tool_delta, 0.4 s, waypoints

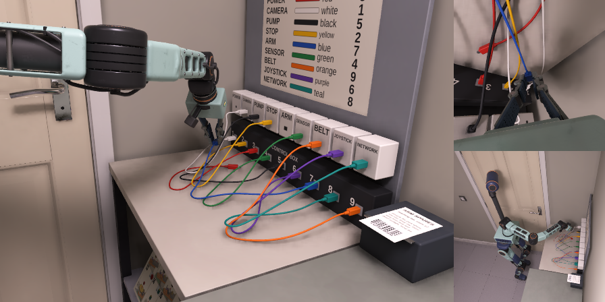R -29 339 1088, 13 81 57, -98 1 22, 15. Base. Camera 405, 0 33 94, 100 -1 0

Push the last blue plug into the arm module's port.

R486493364524501535485 B500500500
